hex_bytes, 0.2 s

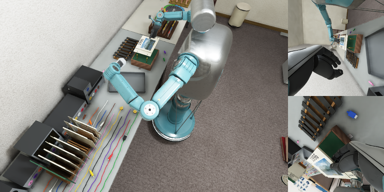R 104 940 1232, -36 -5 -93, -3 100 -4, 1, tips 15 39 125, 24 55 126, 6 54 126. L -133 806 770, -40 73 56, -65 20 -73, 15, tips 15 -32 124, 24 -62 126, 7 -62 126. Base. Camera 1110, 4 83 55, 100 -5 0

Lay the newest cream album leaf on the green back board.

8018C78047FA7F17DBFFF800800800800800800800800800800800800800800800D77800800800800800800800800800800800800
